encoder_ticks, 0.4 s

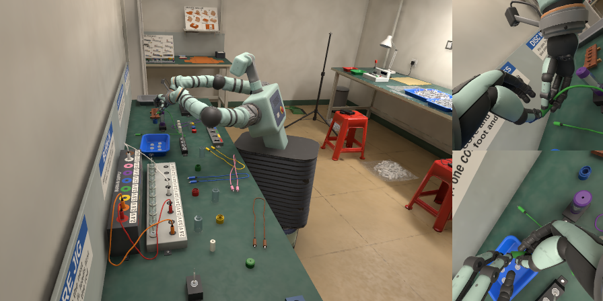R joints 127 8 -75 44 122 -65 144, 617 282 159, -12 93 -34, 52 -23 -82, 5, tips 13 29 105, 20 48 105, 6 47 105. L joints 59 106 -24 121 78 -41 58, 607 301 189, 47 -13 -88, -84 23 -48, 21, tips 12 -22 105, 20 -56 106, 5 -56 105. Torso joints 71. Base. Camera -258 1689 747, 29 -85 -45, -94 -34 5
3490,2143,1196,2553,3433,1307,3687,5,13,29,105,20,48,105,6,47,105,2721,3257,1781,3428,2935,1577,2704,21,12,-22,105,20,-56,106,5,-56,105,71,0,0,2048

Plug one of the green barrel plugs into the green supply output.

3487,2181,1197,2645,3391,1318,3474,0,14,40,102,19,42,104,5,41,103,2810,3119,1743,3273,3180,1463,2345,21,12,-22,105,20,-57,106,5,-56,105,71,0,0,2048
